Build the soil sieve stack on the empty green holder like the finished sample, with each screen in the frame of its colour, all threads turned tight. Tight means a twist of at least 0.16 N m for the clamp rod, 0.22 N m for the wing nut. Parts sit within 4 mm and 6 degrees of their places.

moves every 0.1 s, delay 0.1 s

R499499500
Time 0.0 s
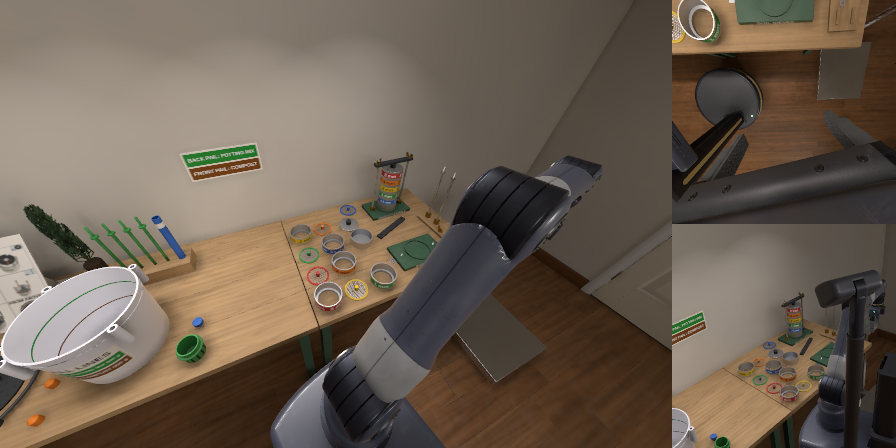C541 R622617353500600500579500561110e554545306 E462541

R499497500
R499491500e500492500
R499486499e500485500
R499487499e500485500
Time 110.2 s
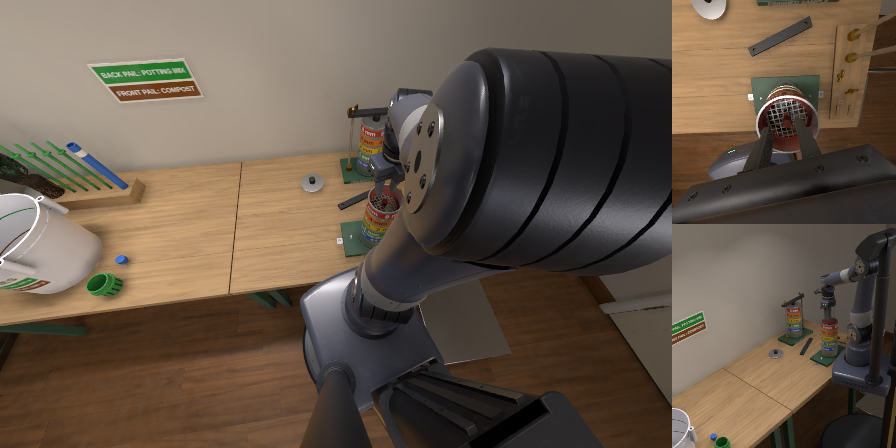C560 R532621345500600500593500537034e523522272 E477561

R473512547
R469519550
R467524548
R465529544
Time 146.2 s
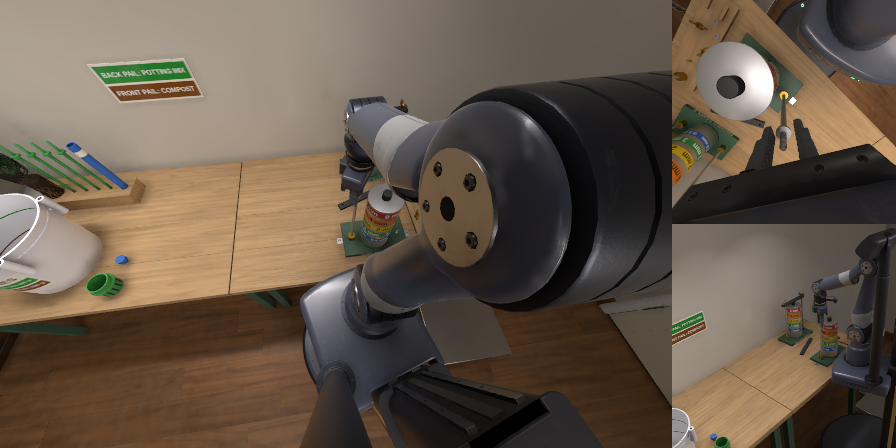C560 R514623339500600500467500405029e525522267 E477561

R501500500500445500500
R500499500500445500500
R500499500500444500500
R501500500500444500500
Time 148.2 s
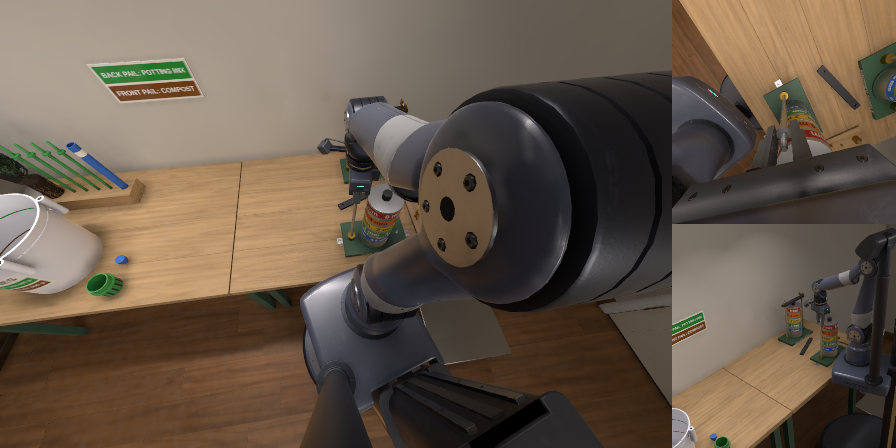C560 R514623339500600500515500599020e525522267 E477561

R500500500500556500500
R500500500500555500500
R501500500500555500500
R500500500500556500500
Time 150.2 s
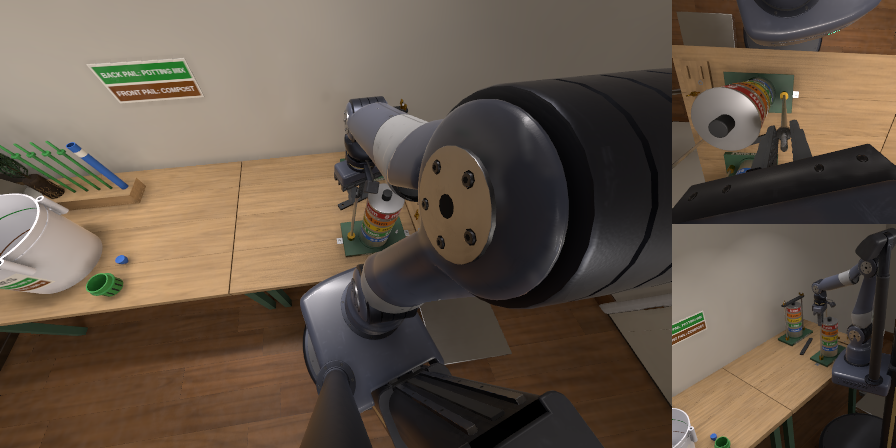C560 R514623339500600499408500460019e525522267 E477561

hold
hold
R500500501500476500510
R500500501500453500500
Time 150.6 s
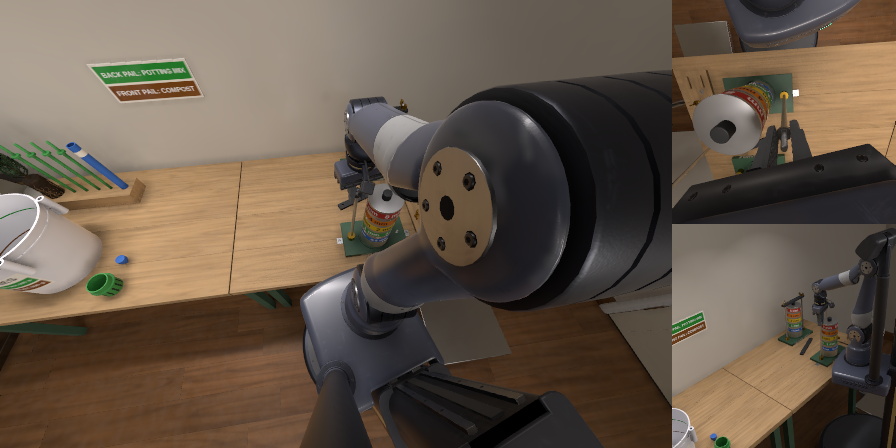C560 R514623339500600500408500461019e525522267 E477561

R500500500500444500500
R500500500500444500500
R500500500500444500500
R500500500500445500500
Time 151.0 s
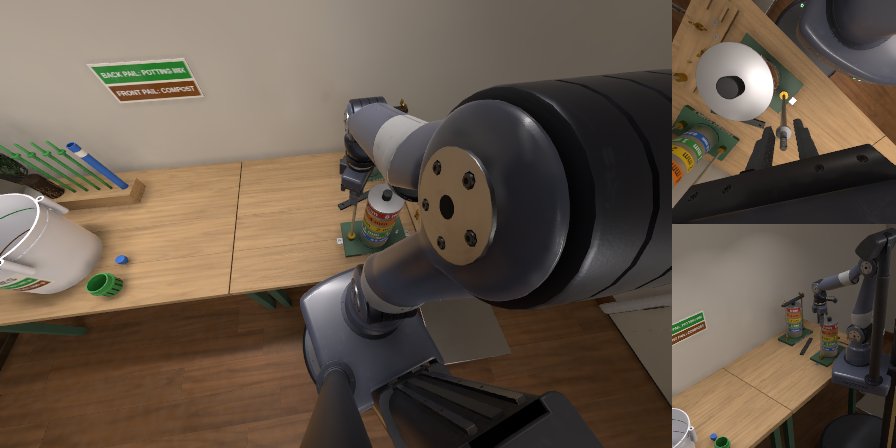C560 R514623339500600500467500406029e525522267 E477561

R500500500500444500500
R501500500500444500500
R501500500500445500500
R500500500500445500500
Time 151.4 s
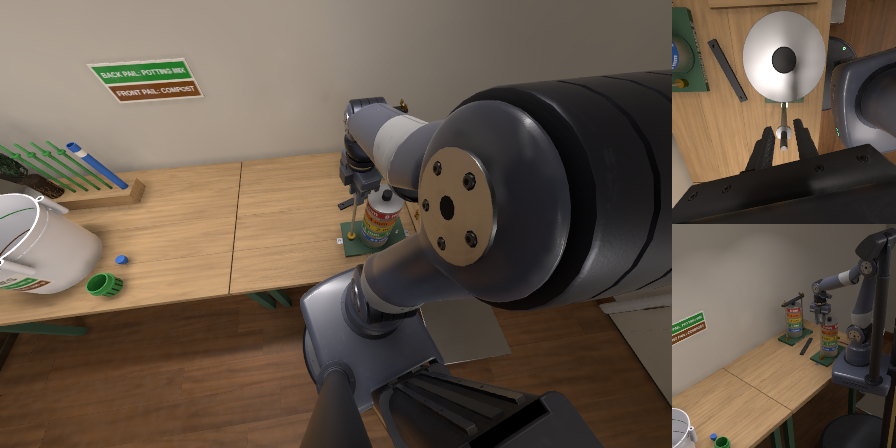C560 R514623339500600500549500413029e525522267 E477561

R500500500500445500500
R501500500500445500500
R501499500500445500500
R500499500500444500500
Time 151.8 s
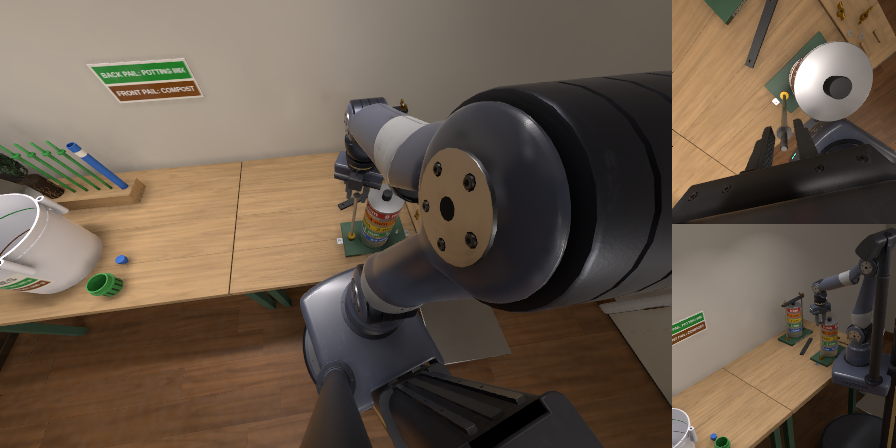C560 R514623339500600500598500478029e525522267 E477561

R500500501500444500500
R500500501500445500500
R501500500500445499500
R501500500500445499500
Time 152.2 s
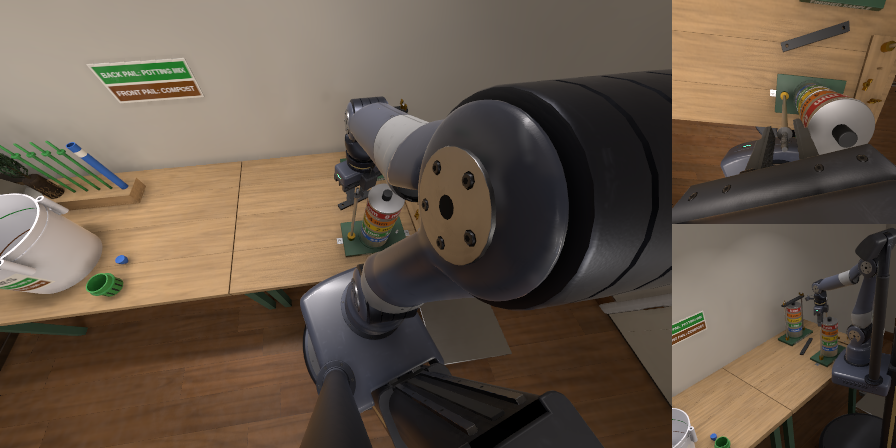C560 R514623339500600500581500559029e525522267 E477561

R500500500500445500500
R500500500500445500500
R500500500500444500500
R500500500500452500480
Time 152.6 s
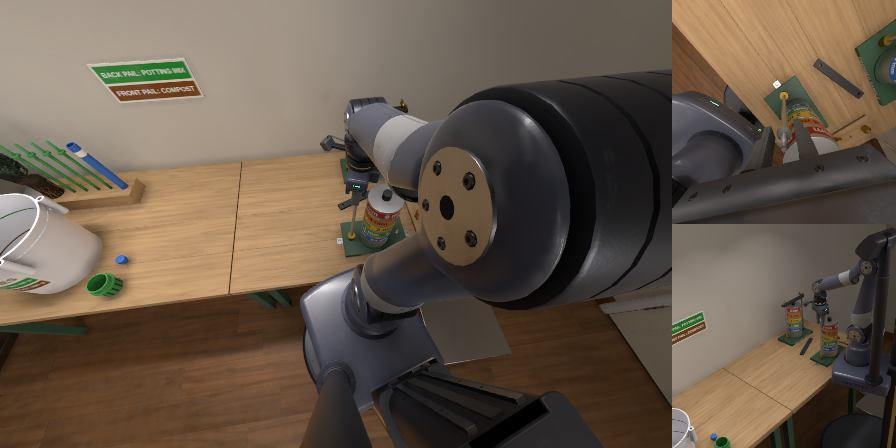C560 R514623339500600500510500599029e525522267 E477561

R501500500500492500500
R501500500500534500500
R501500500500552500500
R501500500500555500500
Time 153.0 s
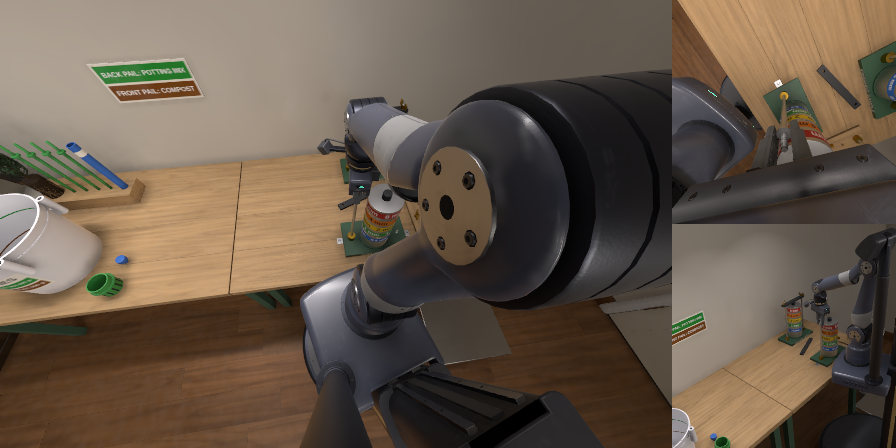C560 R514623339500600500516500599019e525522267 E477561

R501500500500555500500
R500500500500555500500
R500500500500555500500
R500500499500556500500
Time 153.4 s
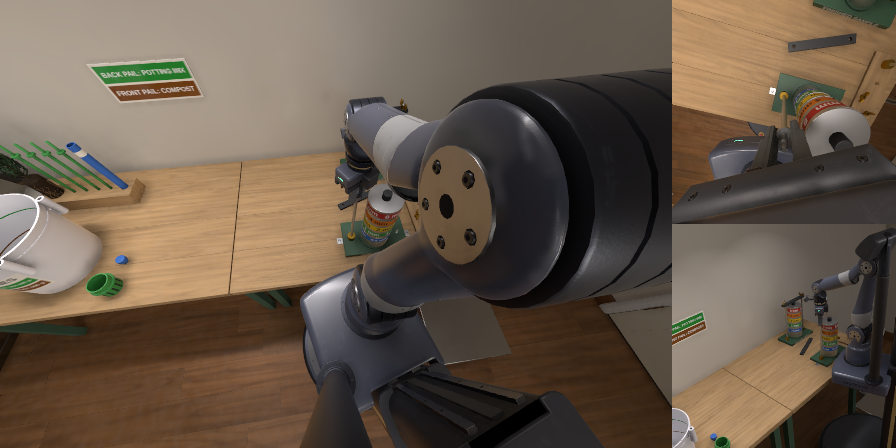C560 R514623339500600500584500554019e525522267 E477561

R500500499500555500500
R500500499500556501500
R500500499500556501500
R500500499500556501500
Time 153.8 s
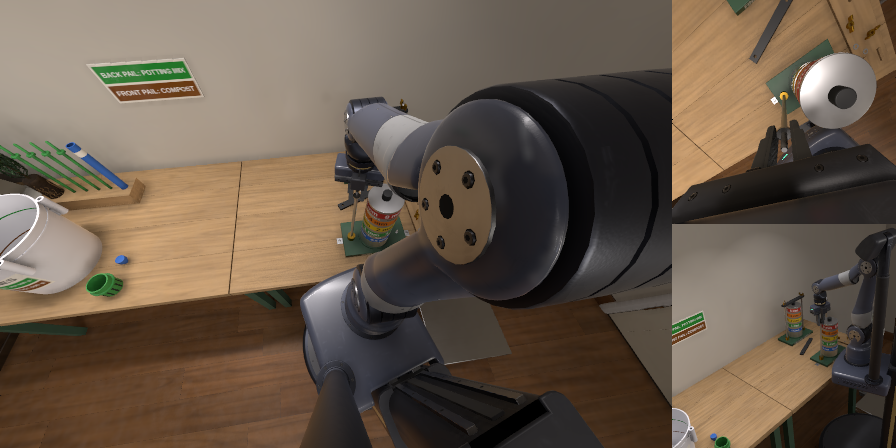C560 R514623339500600500596500473019e525522267 E477561

R500500499500555501500
R499500499500555501500
R499500500500555501500
R499500500500555501500
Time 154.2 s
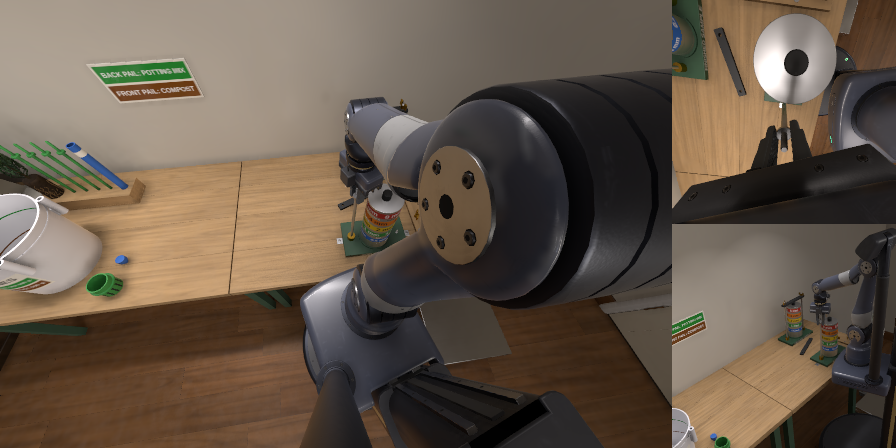C560 R514623339500600500544500410019e525522267 E477561

R499500500500556500500
R499500500500556500500
R499500500500556500500
R499500500500556501500
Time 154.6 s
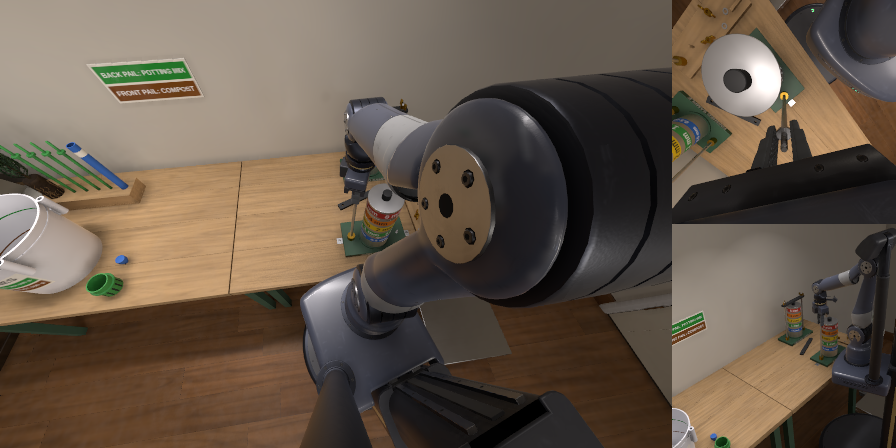C560 R514623339500600500462500407020e525522267 E477561

R500500500500557501500
R500500500500552500500
R500500500500533500500
hold
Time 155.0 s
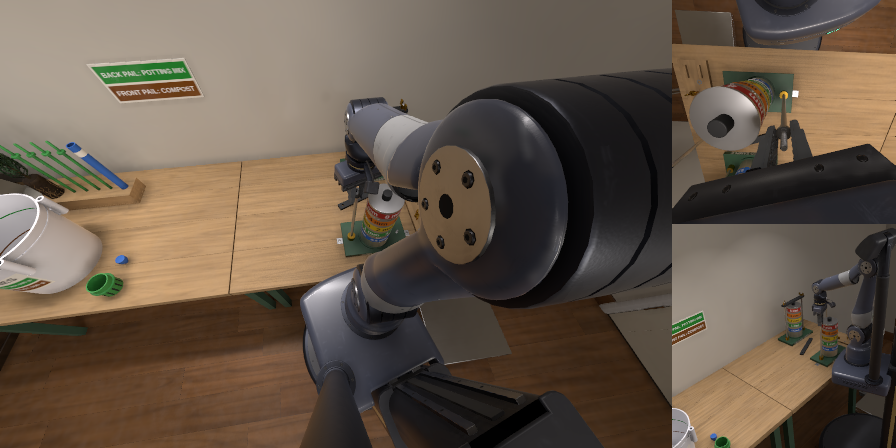C560 R514623339500600500408500460020e525522267 E477561

hold
R500500500500501500500
hold
R500500500500501500513
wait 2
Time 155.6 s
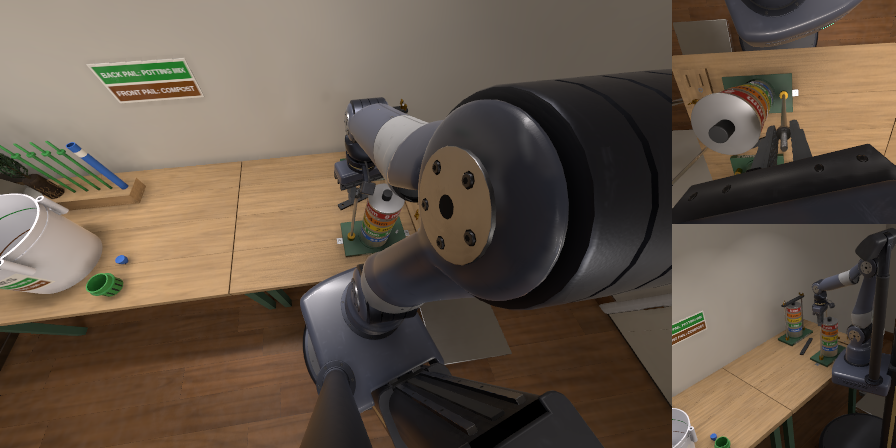C560 R514623339500600500407500464022e525522267 E477561

hold
R500498500
R500486500
R500471500500499500500
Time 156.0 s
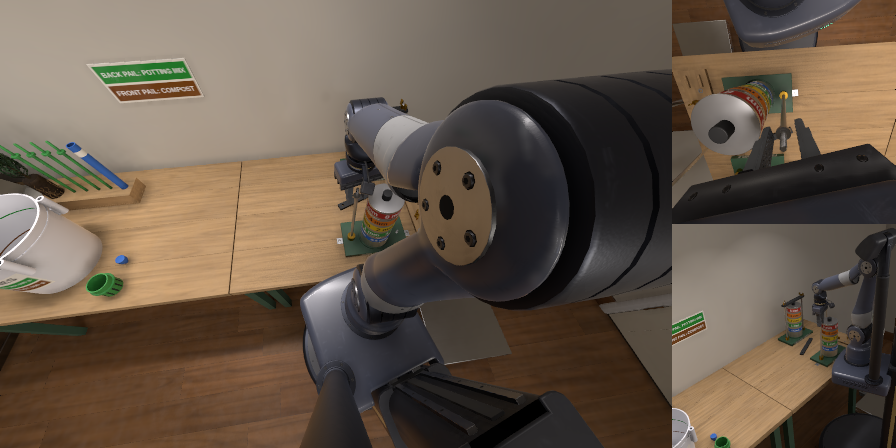C560 R514623339500600500407500464032e525522267 E477561

R501454500500494500500
R503443503500486500500
R513442511500475500500
R525448520500465500497
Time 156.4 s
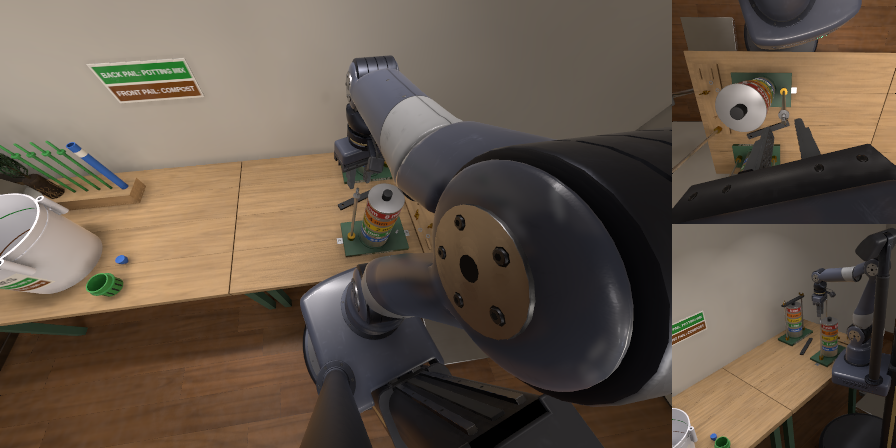C560 R514604340500600501411500455032e526524259 E477561

R536462529499458499500
R545474536500454499500
R550484539500451499500
R550490538500450499500
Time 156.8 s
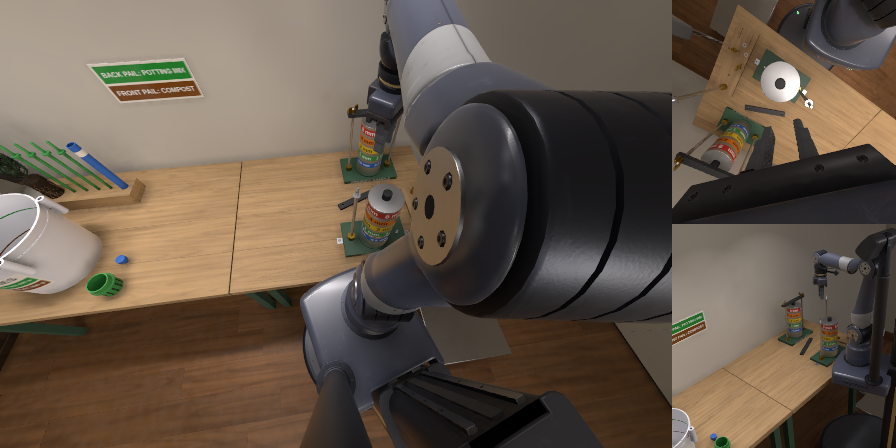C560 R529586351500600500452500412029e523522267 E477561

R549494539500449499500
R549497539500449499500
R549500538500449499500
R549503538500449499500
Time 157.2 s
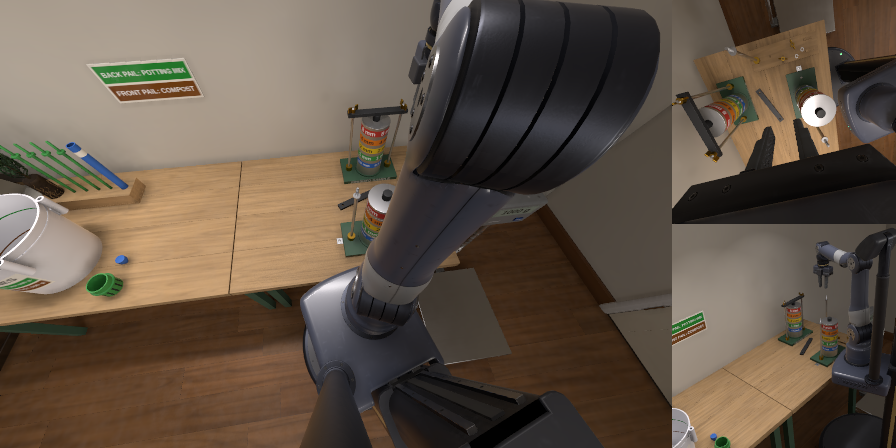C560 R550583367500600500526500403029e527523286 E477561

R550507539500449500500
R549512539500450500500
R542524533501455499500
R531536524501461499500
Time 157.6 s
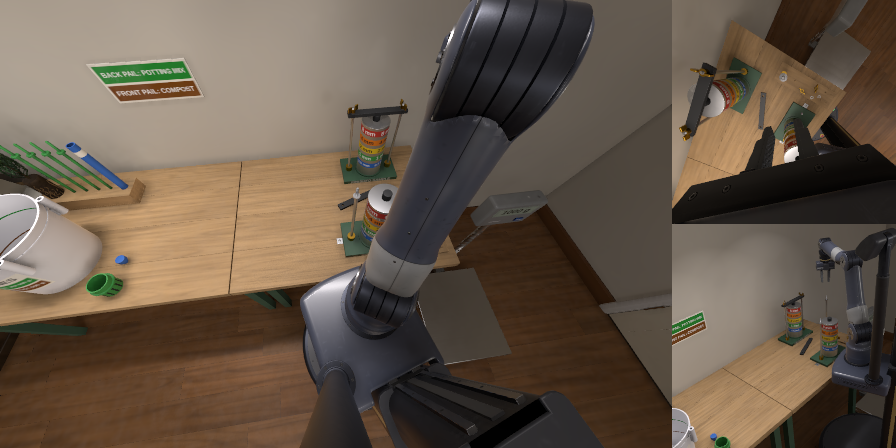C560 R571585384499600499586500449029e537529307 E477561

R518543514501467499500
R509546507500472499500
R503537502500480500500
R500525500501488500500
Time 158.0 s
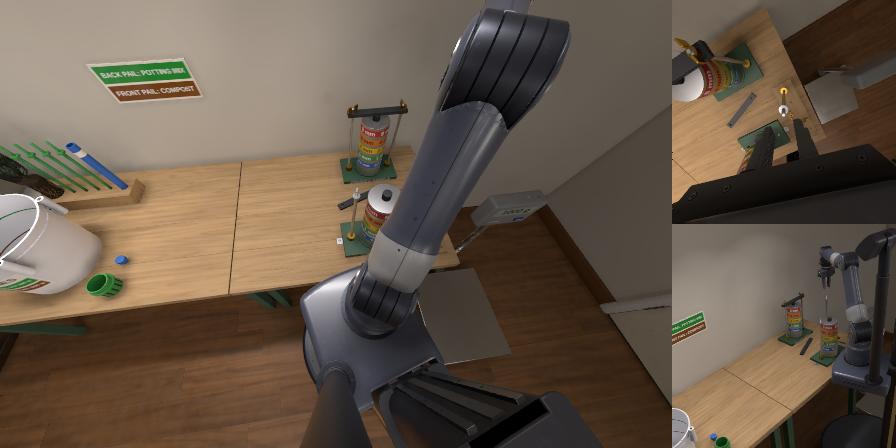C561 R580603391500600499600500498029e544534316 E477561

R499513499
hold
R500500499500500500500
R500499499
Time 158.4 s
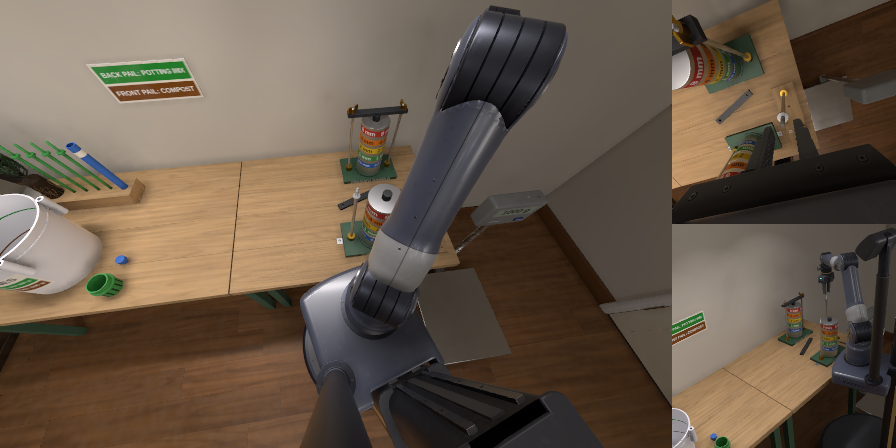C561 R581610391500600500600500509029e544535317 E477561

R500500500
R498510500
R497520499
R498523498
R500521499500500500471
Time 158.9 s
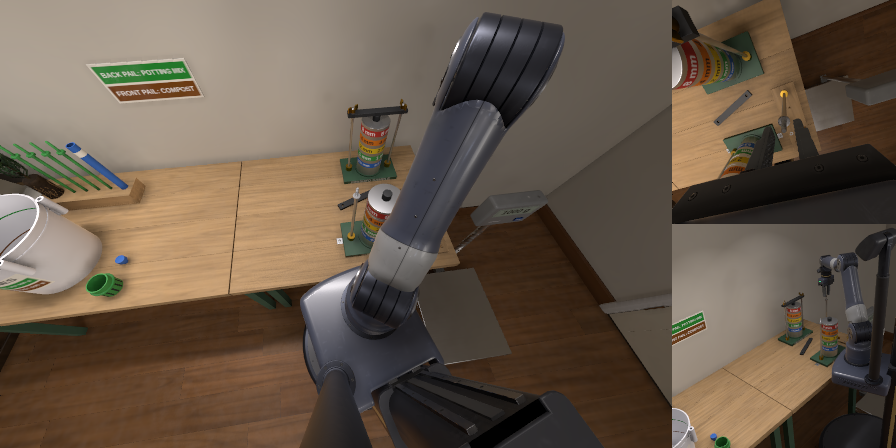C561 R580616392500600500600500509029e545535318 E477561

R500513500
hold
hold
hold
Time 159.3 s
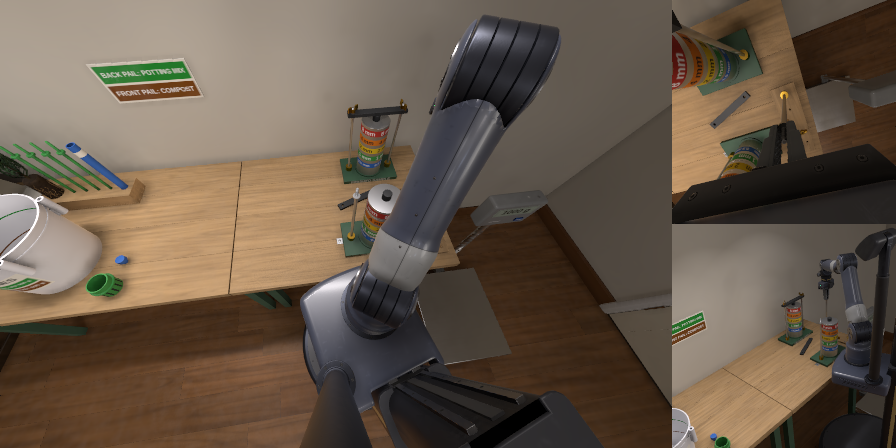C561 R580621392500600500600500509008e545536319 E477561

R500499499
R500497499
R500487499
R500473498500499500500
R500457494500491499500
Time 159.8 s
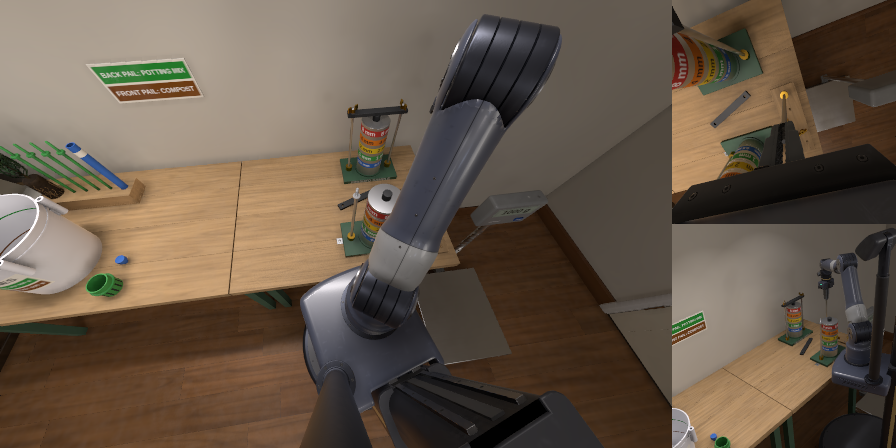C561 R580619391500600500600500509007e545536319 E477561

R499448490501481499500
R495454479501472500500
R490465466500464500500
R484479456500457500500
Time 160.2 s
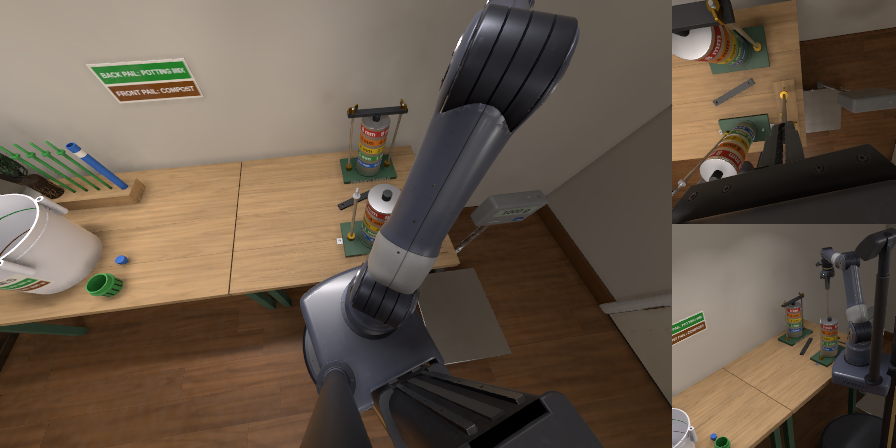C561 R579600386500600500594500535007e542531311 E477561

R480493451500453500500
R477502450500451500500
R476508452500450500500
R474514455499451500500
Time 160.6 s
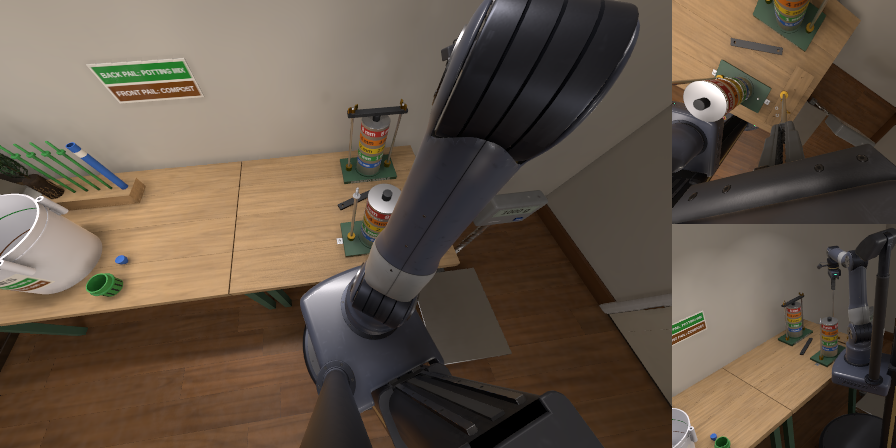C560 R571595366500600501549500587007e532524292 E477561

R472520457499453499500
R474526464500458500500
R479531475499466500500
R487528486499476500500
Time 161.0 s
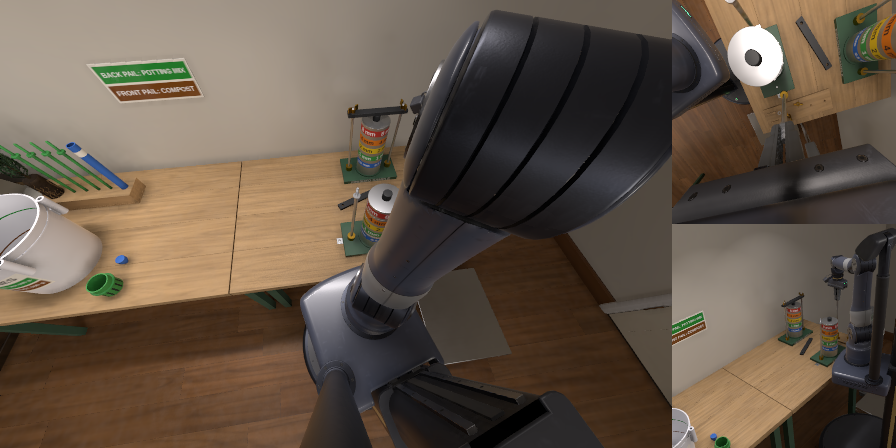C560 R559604348500600501482499598007e523522276 E477561

R495521495500486501500
R499511499500494501500
R500503500
R500499500
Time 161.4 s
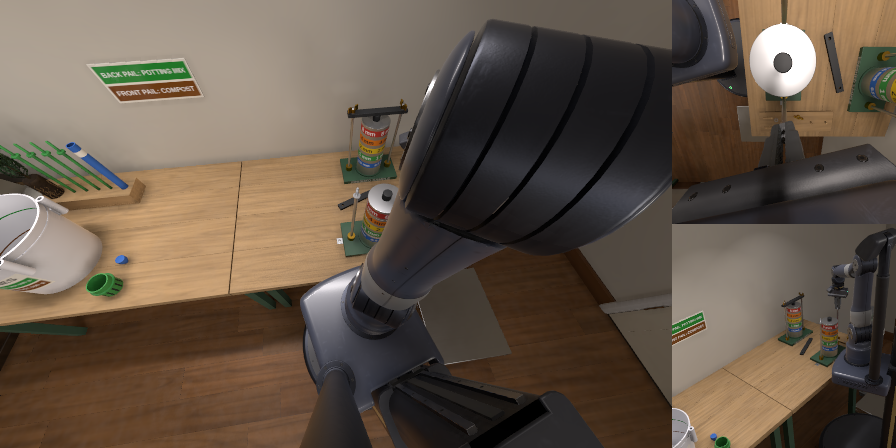C560 R556614344500600500458500591007e523522275 E477561

hold
hold
R500500500
R500501499
R500502499
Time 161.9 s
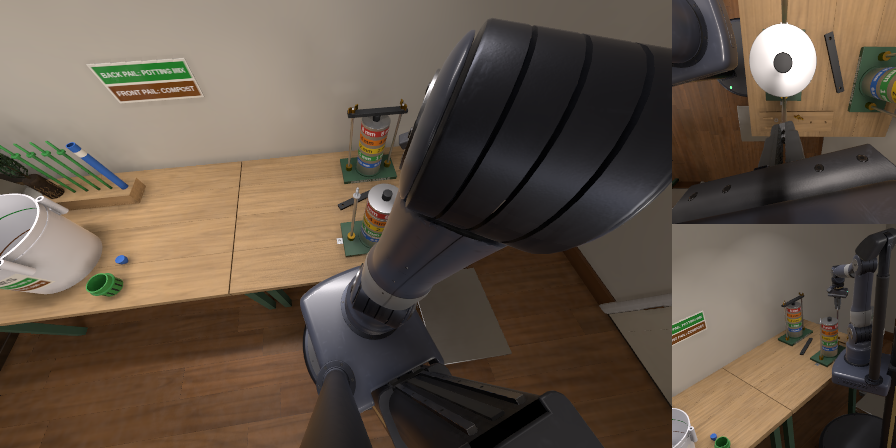C560 R556615344500600500458500591007e523522275 E477561

R501502500
R501502500
R500502500
hold
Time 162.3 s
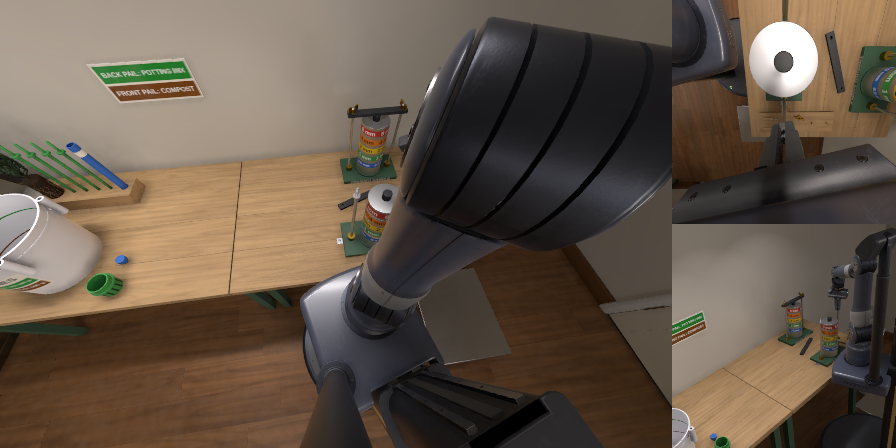C560 R556616344500600500458500591007e523522275 E477561

R500500500
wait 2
R500502500
R500504501500504500500
R501503501500524500500
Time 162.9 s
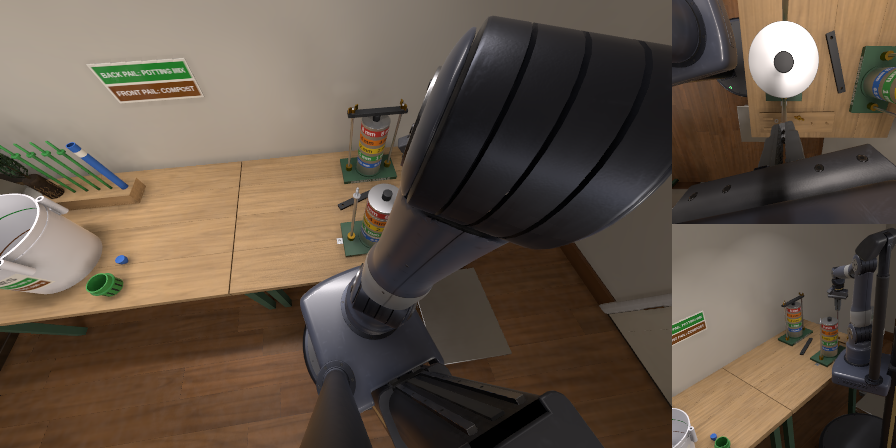C560 R556617344500600500458500591007e523522275 E477561

R501501500500546500500
R500500500500557500500
R500499500500559500500
R501499500500558500500
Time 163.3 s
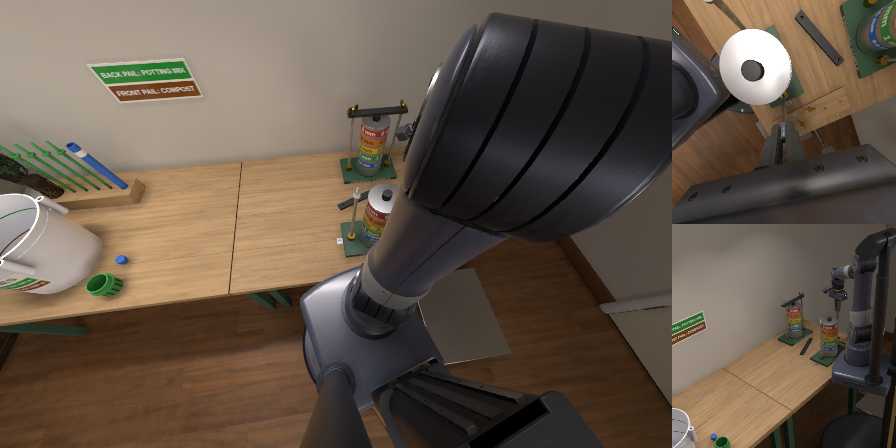C560 R556618344500600500516500599007e524522276 E477561

R501499500500559500500
R501499500500559500500
R501500500500559500500
R500500500501559500500
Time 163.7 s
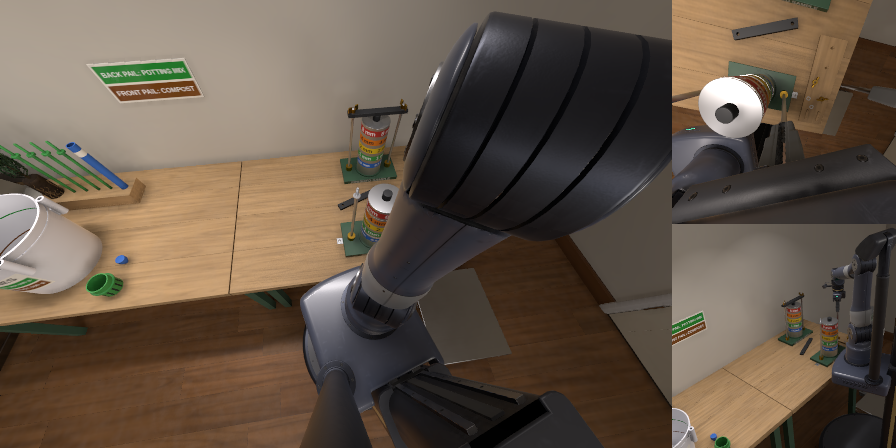C560 R556618345500600500587500550007e524522276 E477561

R500500500501559500500
R501500500500558500500
R501500500500559500500
R500500500500559500500
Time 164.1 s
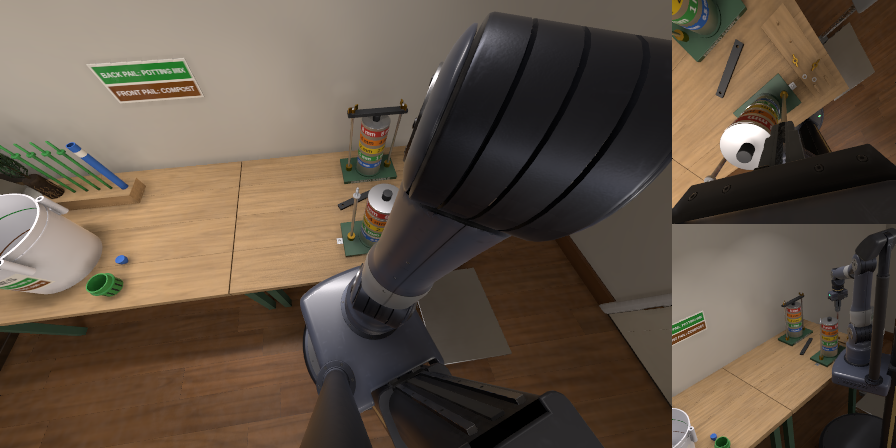C560 R556618345500600500593500463007e524522277 E477561

R500500500500560500500
R500500500500559500500
R500500500500559500500
R500500500501559500500
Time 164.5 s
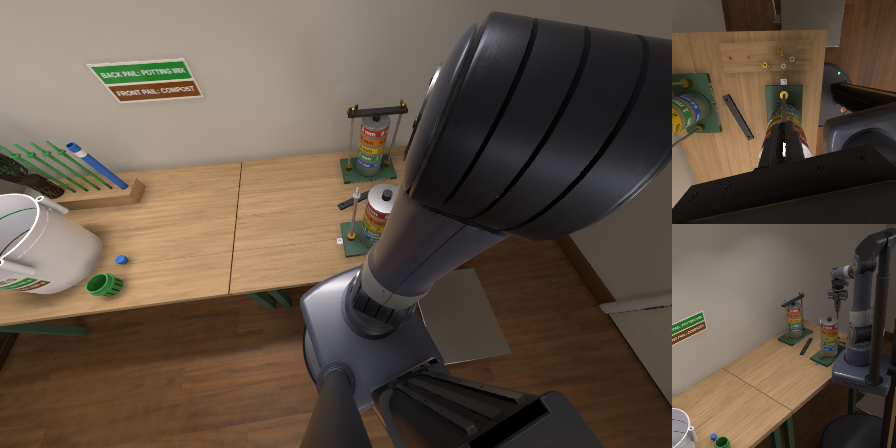C560 R556618345500600500529500404007e524522277 E477561

R500500500501559500500
R500500501500558500500
R500500501501558500500
R500499500501559500500
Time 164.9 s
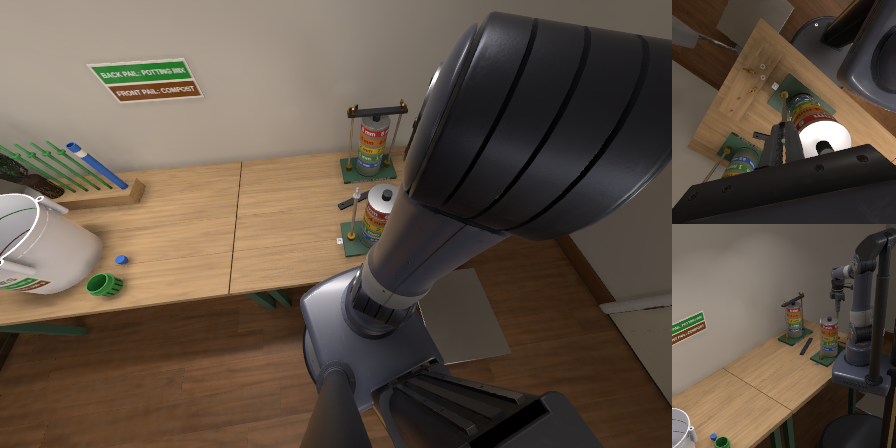C560 R556618345500600499443500418007e524522277 E477561

R500499501501559500500
R500499501501558500500
R500499501501555500500
R501499501501534500500
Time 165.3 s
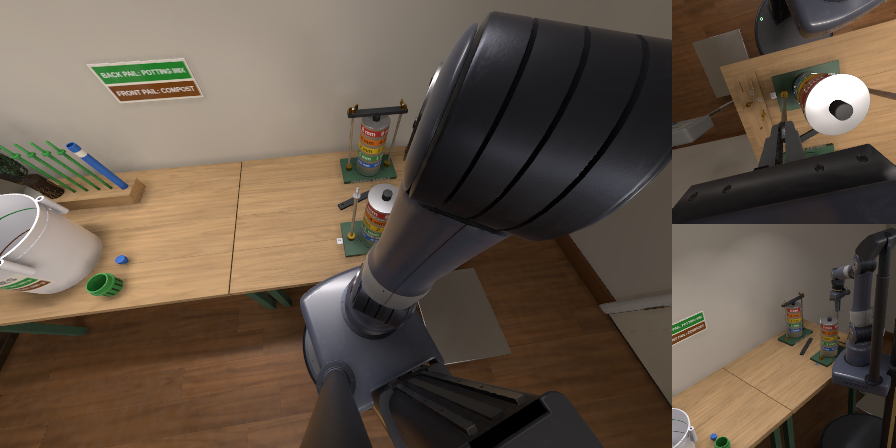C560 R556618345500600500400500492007e524522277 E477561

R501499501500512500500
hold
hold
R501500501500475500522
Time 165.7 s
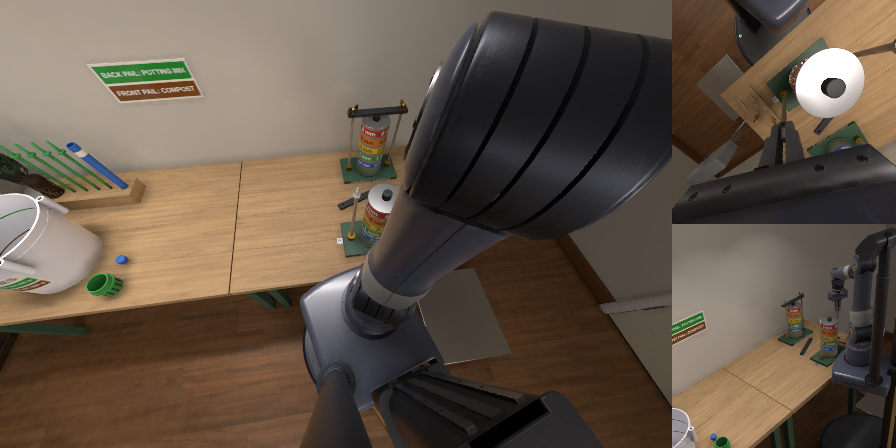C560 R556618345500600500403500523007e524522277 E477561

R501500501500450500500
R500500500500441500500
R500500499500441500500
R500500499500441500500
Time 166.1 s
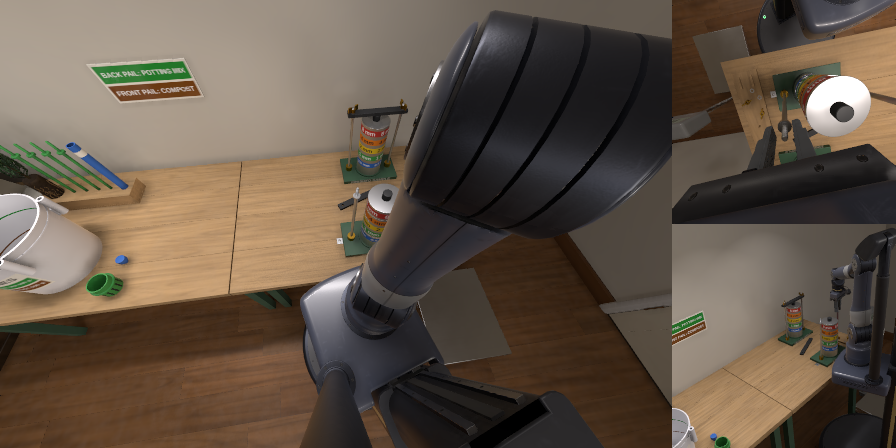C560 R556618345500600500406500465029e524522277 E477561

R500501500500441500500
R500502500500442500500
R500502500500442500500
R500502500500441500500
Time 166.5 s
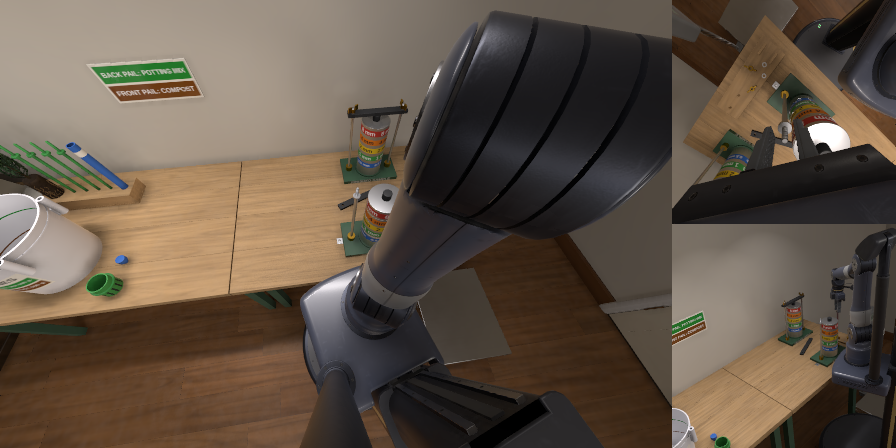C560 R556619345500600500468500405029e524522277 E477561

R500502500500441500500
R500502500500441499500
R500502500500441499500
R500501500500442500500
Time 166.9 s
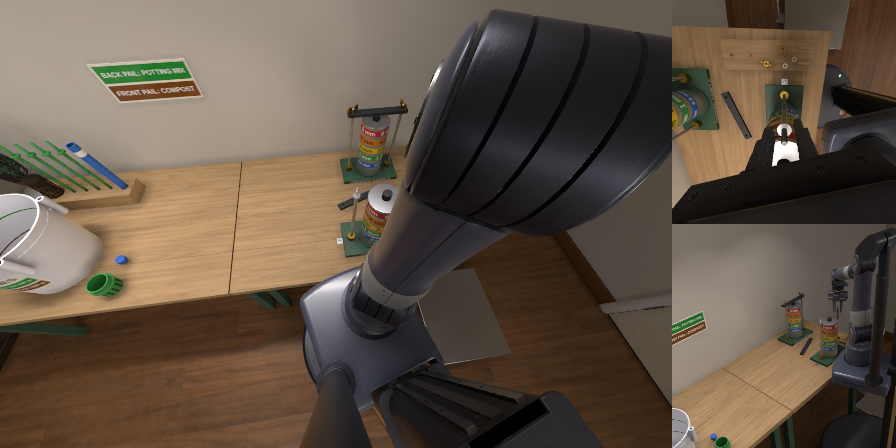C560 R556620345500600500554500416029e524522277 E477561

R500501500500442500500
R500502500500442500500
R500502499499441500500
R500502499499441499500
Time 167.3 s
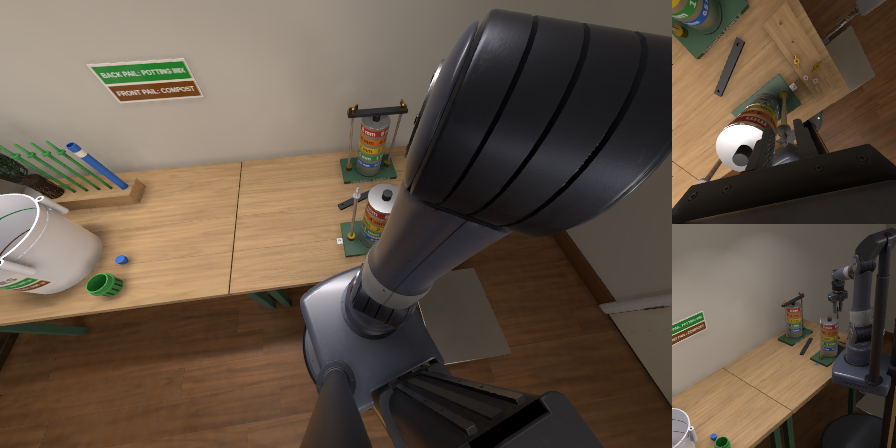C560 R556620345500600500599500488029e524522277 E477561

R500502500500441500500
R500502500500442500500
R500502500500441500500
R500502500500442500500
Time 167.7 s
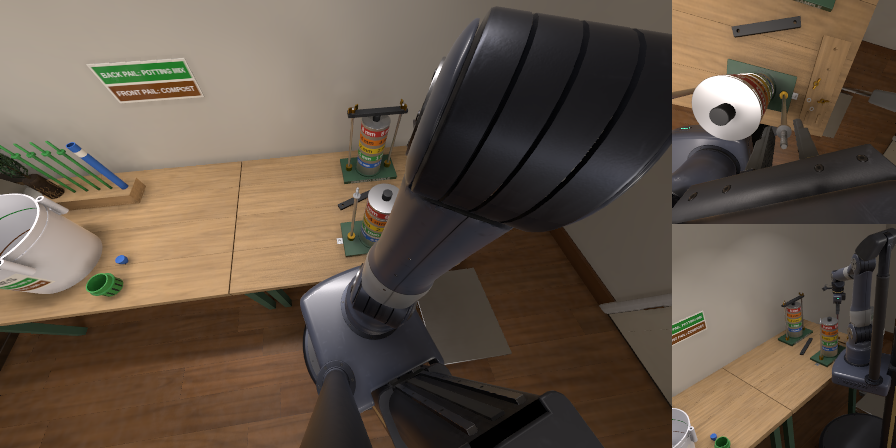C560 R556621344500600500571500570029e524522278 E477561

R500501500500442500500
R500501500500442500500
R500500500500449500480
R500500500500490500500
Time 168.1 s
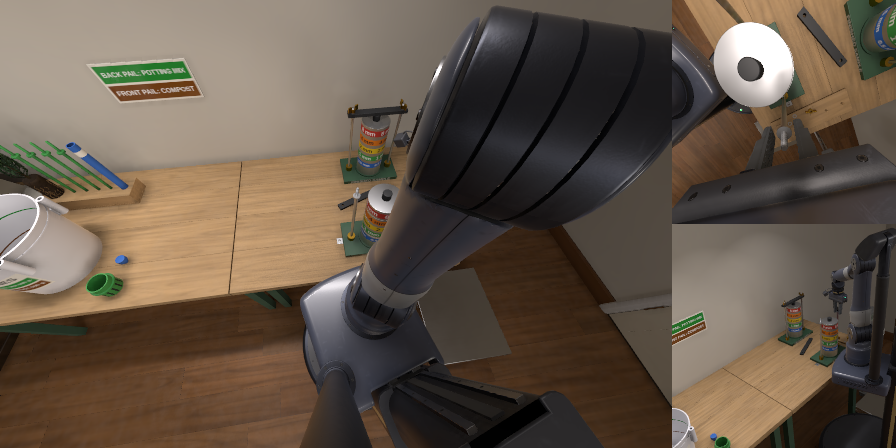C560 R556622344500600500491500600029e524522278 E477561

R500500500500535500500
R500500500500555500500
R500500500500559500500
R500500500500558500500
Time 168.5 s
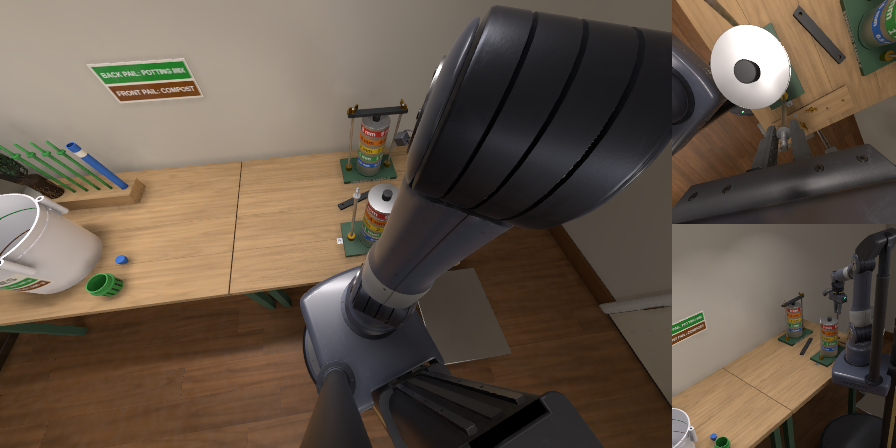C560 R556622345500600500519500598020e525522278 E477561

R500500499500559500500
R500500499500559500500
R500500500500559500500
R500500500500559500500
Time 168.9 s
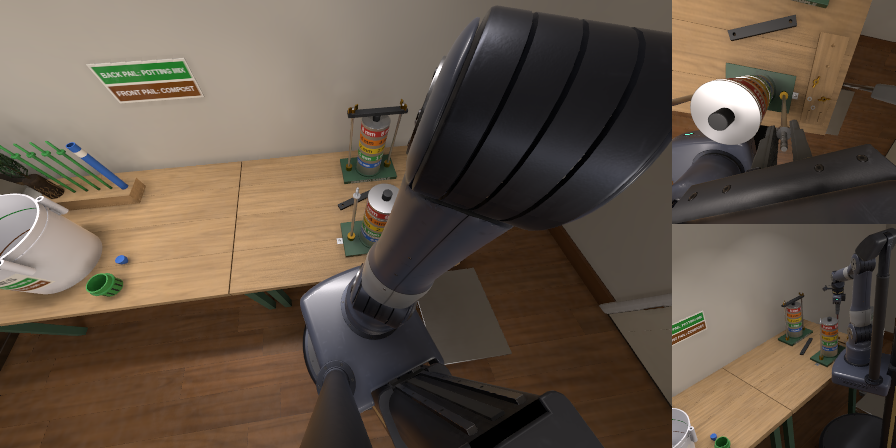C560 R556622344500600500588500547019e524522278 E477561

R500500499500559500500
R500500499500559500500
R500500500500558500500
R500500500500558500500
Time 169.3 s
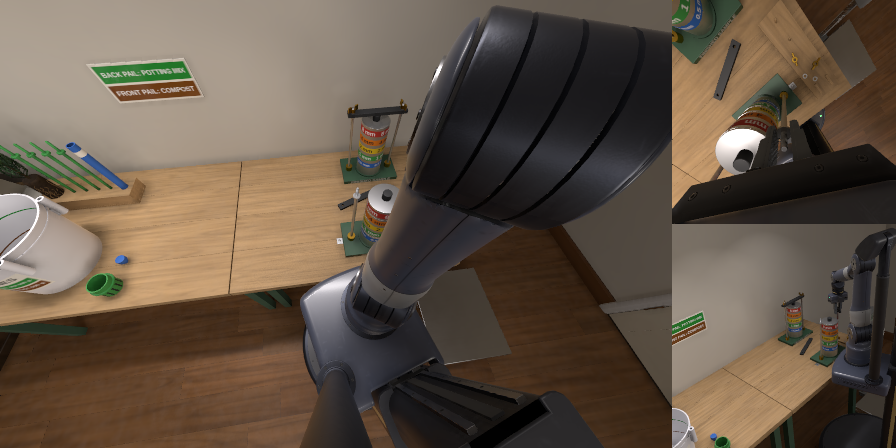C560 R556622344500600500592500461019e524522278 E477561

R500500499500559500500
R500500499501559500500
R500500500500558500500
R500500500500558500500
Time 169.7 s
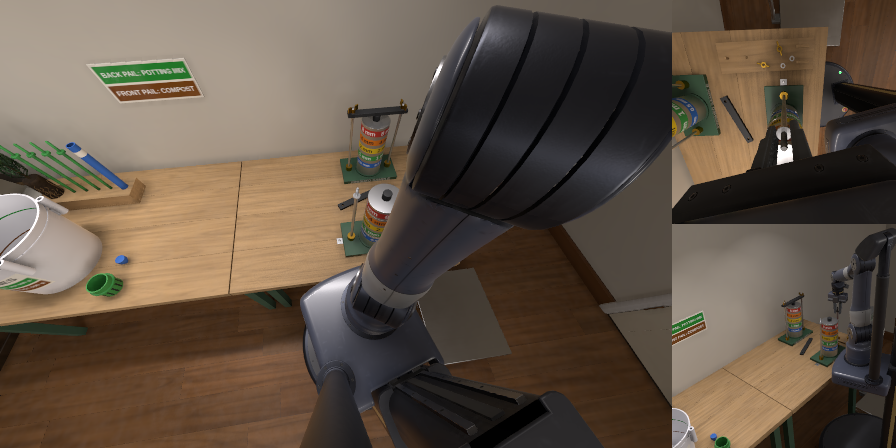C560 R556622344500600500528500404019e524522278 E477561

R500500499501559500500
R500500500501559500500
R500500500501559500500
R500500500501559500500
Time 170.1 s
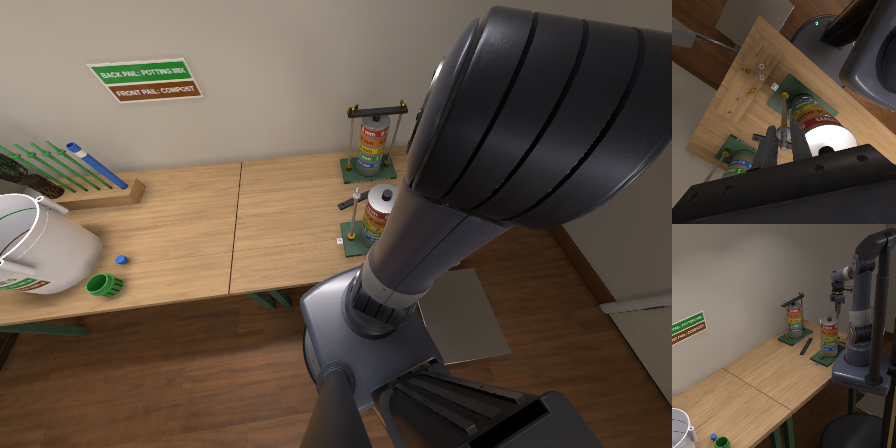C560 R556622344500600500443500418019e524522278 E477561

R500500500501558500500
R500500500500558500500
R500500500500554500500
R500500500500533500500
